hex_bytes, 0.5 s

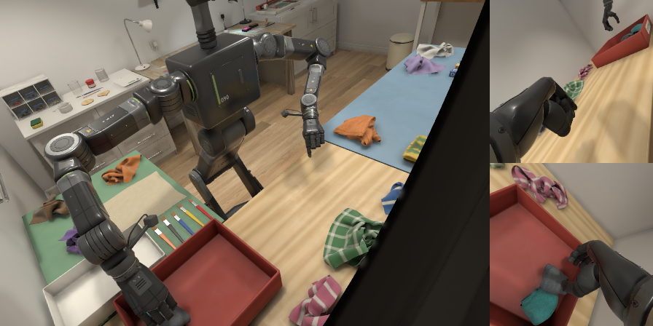R -320 657 308, -17 98 13, 74 21 -64, 42, tips 15 18 124, 21 75 125, 4 76 125, -13 76 122, -27 78 109. L 134 716 855, -4 83 -56, 7 56 83, 0, tips 21 -44 80, 17 -48 125, 6 -44 74, -10 -40 66, -22 -38 60. Base. Camera 1619, -11 64 76, 99 17 0

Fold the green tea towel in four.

AAD8E66E56978177FE909800800800800800800800800800800800800800800800800800800800800800FFF800800800800800800800800800800800800800800800800800800
